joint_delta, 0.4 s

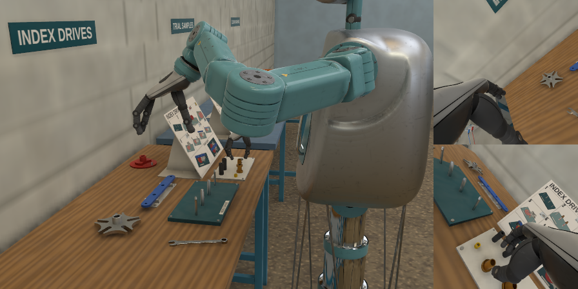R joints 11 66 -30 83 80 -34 -21, 429 -463 79, 0 0 -100, 95 31 0, 41, tips 15 19 124, 24 75 125, 6 76 125. L joints 81 65 -63 128 62 -94 67, 430 279 387, 0 0 -100, -99 -17 0, 96, tips 15 12 123, 21 -106 124, 4 -106 125. Torso joints 494. Base. Camera 48 1169 632, 27 -92 -29, -96 -27 -2

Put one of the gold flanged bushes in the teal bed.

R504453490444501519455490t500505500i500494500m500494500
